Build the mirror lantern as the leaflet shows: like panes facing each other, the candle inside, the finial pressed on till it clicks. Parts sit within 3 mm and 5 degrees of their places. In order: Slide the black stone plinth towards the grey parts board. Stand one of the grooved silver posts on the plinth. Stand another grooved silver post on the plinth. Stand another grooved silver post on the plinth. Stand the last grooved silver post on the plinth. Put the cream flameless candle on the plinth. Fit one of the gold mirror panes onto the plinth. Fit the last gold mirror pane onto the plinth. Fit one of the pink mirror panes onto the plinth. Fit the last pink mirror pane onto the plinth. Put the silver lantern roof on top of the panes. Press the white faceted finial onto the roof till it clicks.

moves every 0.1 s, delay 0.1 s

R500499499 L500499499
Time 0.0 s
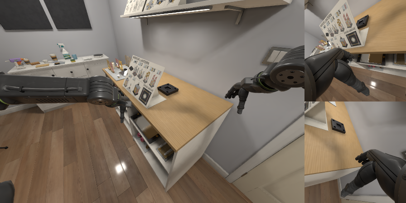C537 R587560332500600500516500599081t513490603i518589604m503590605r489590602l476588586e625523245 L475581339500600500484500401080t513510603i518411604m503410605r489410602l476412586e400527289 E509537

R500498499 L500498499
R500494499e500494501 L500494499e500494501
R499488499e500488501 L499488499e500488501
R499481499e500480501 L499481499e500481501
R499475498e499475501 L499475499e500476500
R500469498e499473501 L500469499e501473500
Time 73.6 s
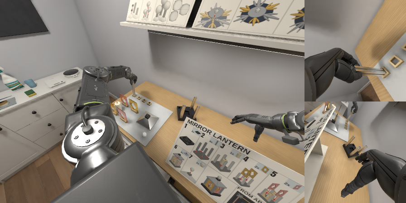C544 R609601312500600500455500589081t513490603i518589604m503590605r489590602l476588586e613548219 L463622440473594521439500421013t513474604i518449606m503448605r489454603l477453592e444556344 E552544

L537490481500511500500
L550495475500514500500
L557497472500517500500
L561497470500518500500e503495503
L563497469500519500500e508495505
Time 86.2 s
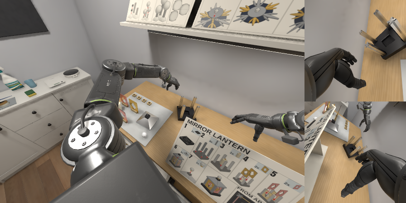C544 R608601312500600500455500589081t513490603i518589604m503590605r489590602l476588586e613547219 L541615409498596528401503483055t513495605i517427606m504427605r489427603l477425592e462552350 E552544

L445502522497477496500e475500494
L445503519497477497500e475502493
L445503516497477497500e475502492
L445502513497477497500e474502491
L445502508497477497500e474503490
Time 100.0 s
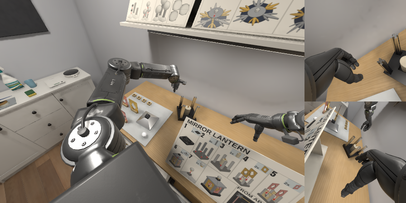C544 R608601312500600500455500589081t513490603i518589604m503590605r489590602l476588586e613547219 L546613404500600501451500413021t513479605i518445606m504445606r489444602l477441592e468551351 E552544

L432506516500504500500t500498500i500499500m500500499
L430506506500504500500i500499500m500499500
L430506497500504500500
L431505487500504500500i500499500
L432505480500504500500t500501500
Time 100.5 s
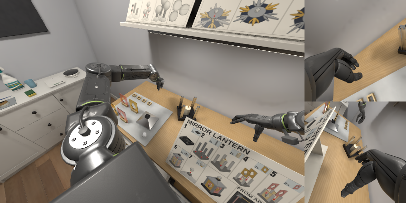C544 R608602312500600500455500589081t513490603i518589604m503590605r489590602l476588586e613547219 L517616411500600501446501416017t513475605i518446605m504446605r489445602l477443592e447553345 E552544

L434505473499503500500
L436506468499503500500e450506461
L439505464499503500500
L442506461499504500500
L448506463
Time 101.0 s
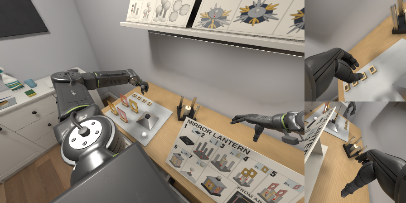C544 R609602312500600500455500589081t513490603i518589604m503590605r489590602l476588586e613547219 L489619401500600501442501419018t513476605i518445605m504445605r489445602l477443592e424555330 E552544

L456507468499503501500
L471509478
L484512487
L494509494
L498505497
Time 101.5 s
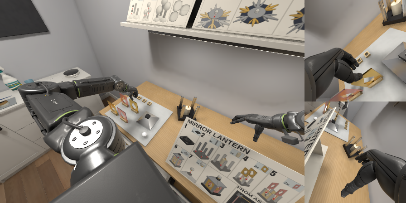C544 R609602312500600500455500589081t513490603i518589604m503590605r489590602l476588586e613547220 L472622390500600501439500421018t513476605i518445605m504445605r489445602l477443592e412556317 E552544

hold
hold
hold
L500503498e501504501
L500508499
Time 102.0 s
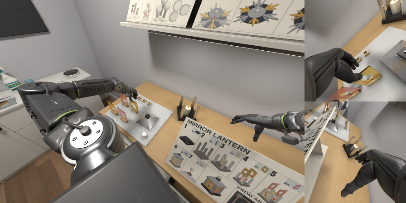C544 R609602312500600500455500589081t513490603i518589604m503590605r489590602l476588586e613547219 L471624389500600500439500421018t513476605i518445605m504445605r489445602l477443592e412556316 E552544

L500516499
L500521499
L500521498
L500516498
L500509498
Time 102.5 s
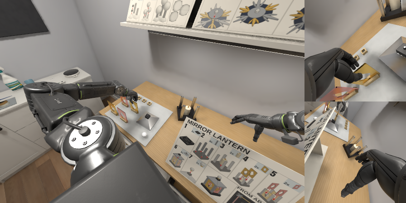C544 R609602312500600500455500589081t513490603i518589604m503590605r489590602l476588586e613547219 L471631389500600500439500421018t513476605i518445605m504445605r489445602l477443592e413557318 E552544

hold
hold
Lt500496500i500502500m500502500r500503500l500503500
Lt500494500i500504500m500504500r500505500l500505500
Lm500504500l500505500
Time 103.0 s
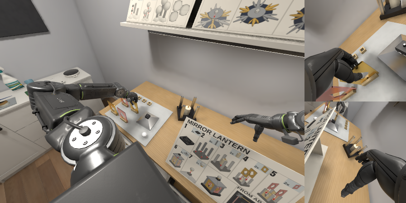C544 R609602312500600500455500589081t513490603i518589604m503590605r489590602l476588586e613547219 L471633389500600500439500421016t513475605i518446605m504446605r489446602l477445592e414557319 E552544

Lt500494500i500504500m500504500r500505500l500505500
Lt500495500i500504500m500504500r500505500l500505500
Lt500495500i500504500m500504500r500505500l500505500
Lt500495500i500504500m500505500r500505500l501505500
Lt500498500i500504500m500505500r500505500l501504500
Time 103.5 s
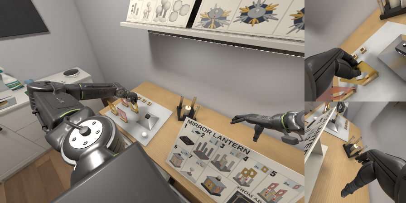C544 R609602312500600500455500589081t513490603i518589604m503590605r489590602l476588586e613547219 L471633389500600500439500421002t513467605i518452605m504452605r489453602l476452592e414557319 E552544

Lt500499499i500505500m500501500r501500500
Lt500495499i500501500r501502499l500503500
Lt501487496i499502499m500501499
Lt502481493i499505497m500504498
L500498499t502479492i499508497m500505498r500502499
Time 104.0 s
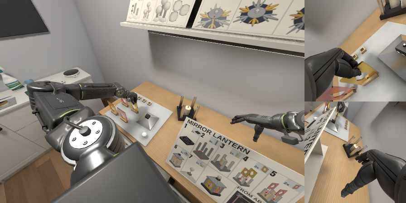C544 R609602312500600500455500589081t513490603i518589604m503590605r489590602l476588586e613547219 L471633389500600500439500421001t513467605i518454606m504454605r490455602l476456592e414557319 E552544

L500492499i500508497r500503499l501503499
L500483499
L502467499
L507454499500499499500l502503499e494501491
L518449499500497499500
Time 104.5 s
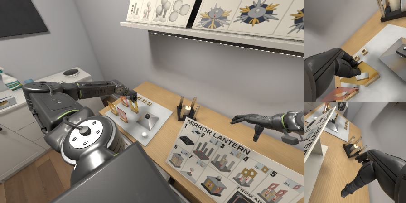C544 R609602312500600499455500589081t513490603i518589604m503590605r489590602l476588586e613547219 L472627389500600500439500421000t513466605i518454606m503455605r489455602l477457592e413556318 E552544

L530453500501496499500i499509496l499500500
L546464501501495500500
L559472503501494500500
L567478503501493500500
L569480503501492500500t500482493i498510496l501501500
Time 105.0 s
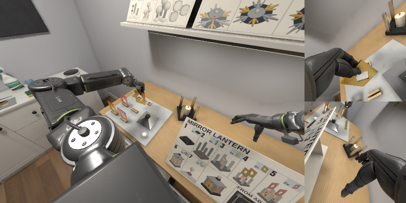C544 R609602312500600500455500589081t513490603i518589604m503590605r489590602l476588586e613547219 L489610391500600501444501417000t513465605i518453606m503454605r489456602l476458592e416556322 E552544

L570480502501492499500
L569481501502492499500
L569480501502492499500
L569481502502492500500
L570481502501492500500
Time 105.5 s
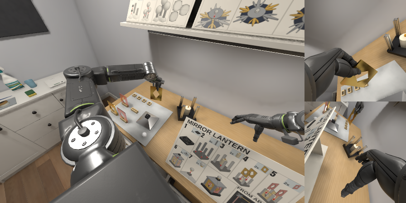C544 R609602312500600500455500589081t513490603i518589604m503590605r489590602l476588586e613547219 L518602392500600502455502411000t513465605i517453605m503454605r490456602l477458592e435553339 E552544

L570481502501492499500e567488526
Re500503501 L570481502502492499500e569486520
L569480502502492499500
L569480502502492500500
L568480502502493500500
